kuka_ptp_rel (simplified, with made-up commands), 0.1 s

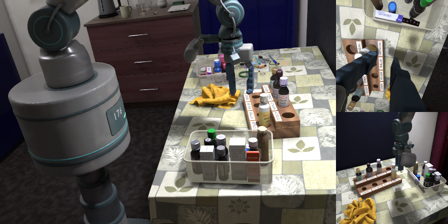R joints -9 42 110 0 28 -71, 542 84 168, 0 0 -100, -98 17 0, 36. Torso joints 266. Base. Camera 582 -922 625, -23 86 -45, 97 18 -15

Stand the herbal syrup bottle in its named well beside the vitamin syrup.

PTP_REL {A1 2.21, A2 -0.61, A3 2.34, A4 0.00, A5 -1.73, A6 -2.21}
